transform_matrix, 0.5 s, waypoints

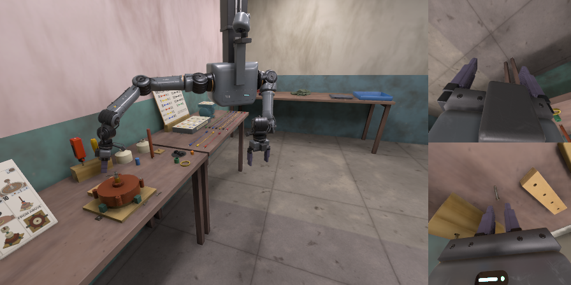R 220 -843 849, 4 -26 -97, 99 13 1, 24. L 462 -44 867, 1 0 -100, 7 -100 0, 94. Base. Camera 1300 -553 1374, -88 28 -38, 31 95 -3
right matrix: -0.128 0.991 0.042 0.220 0.957 0.135 -0.258 -0.843 -0.261 0.007 -0.965 0.849; gripper: 0.024
left matrix: 0.998 0.069 0.005 0.462 0.069 -0.998 0.000 -0.044 0.005 0.001 -1.000 0.867; gripper: 0.094
base: 0.000 0.000 0.000

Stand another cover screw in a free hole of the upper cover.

right matrix: -0.149 0.988 0.038 0.219 0.954 0.154 -0.256 -0.847 -0.258 -0.002 -0.966 0.816
left matrix: 0.998 0.069 0.004 0.461 0.069 -0.998 -0.001 -0.044 0.004 0.001 -1.000 0.867
